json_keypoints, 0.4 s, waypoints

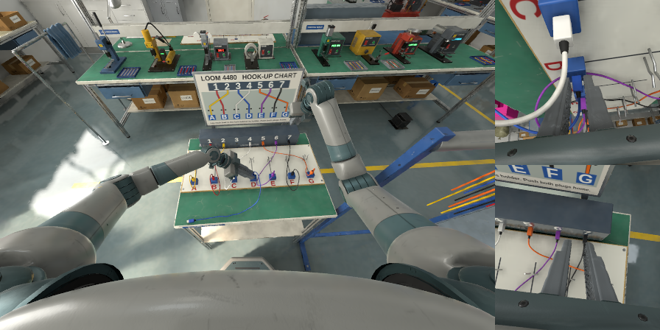R 762 -230 1061, 50 3 -87, 7 -100 0, 19. L 588 -21 857, 4 -69 -72, 100 6 0, 19. Base. Head 0 54. Camera 129 0 1594, 58 0 -82, 0 -100 0
{"right": {"points": [702.6, -233.6, 1165.4, 761.0, -210.6, 1061.3, 763.6, -249.2, 1061.4]}, "left": {"points": [583.2, 62.8, 943.7, 607.6, -19.3, 857.4, 568.8, -21.8, 857.5]}, "base": [0.0, 0.0, 0.000], "head": [-0.001, 0.950]}

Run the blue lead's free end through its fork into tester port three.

{"right": {"points": [702.7, -233.3, 1165.4, 761.0, -210.4, 1061.2, 763.6, -249.1, 1061.4]}, "left": {"points": [562.0, 98.7, 997.4, 587.1, 20.2, 908.1, 548.3, 17.4, 908.2]}, "base": [-0.1, 0.0, 0.000], "head": [-0.002, 0.950]}
